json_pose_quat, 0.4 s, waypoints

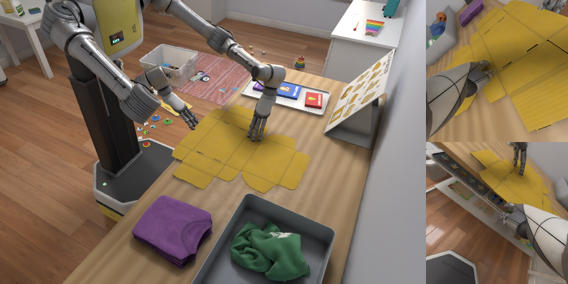R 332 27 754, -18 -1 -98, 98 4 -18, 39, tips 30 104 101, 29 155 105, 5 164 112, -19 156 105. L 694 169 774, 0 22 -98, -5 97 22, 40, tips 30 -104 101, 29 -155 105, 5 -166 110, -19 -156 105. Base. Camera 1020 -849 1633, -36 64 -68, 87 49 0
{"right": {"position": [0.332, 0.027, 0.754], "rotation": [0.061, -0.690, -0.718, 0.066], "gripper": 0.039, "thumb": [0.030, 0.104, 0.101], "index": [0.029, 0.155, 0.105], "middle": [0.005, 0.164, 0.112], "ring": [-0.019, 0.156, 0.105]}, "left": {"position": [0.694, 0.169, 0.774], "rotation": [0.003, -0.024, 0.994, 0.110], "gripper": 0.040, "thumb": [0.030, -0.104, 0.101], "index": [0.029, -0.155, 0.105], "middle": [0.005, -0.166, 0.110], "ring": [-0.019, -0.156, 0.105]}, "base": [0.000, 0.000, 0.000]}

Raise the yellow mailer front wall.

{"right": {"position": [0.345, 0.027, 0.815], "rotation": [0.071, -0.689, -0.717, 0.073], "gripper": 0.040, "thumb": [0.030, 0.105, 0.101], "index": [0.029, 0.155, 0.104], "middle": [0.005, 0.166, 0.110]}, "left": {"position": [0.690, 0.174, 0.764], "rotation": [-0.005, -0.016, 0.989, 0.146], "gripper": 0.025, "thumb": [0.030, -0.105, 0.101], "index": [0.028, -0.155, 0.106], "middle": [0.010, -0.143, 0.129]}}
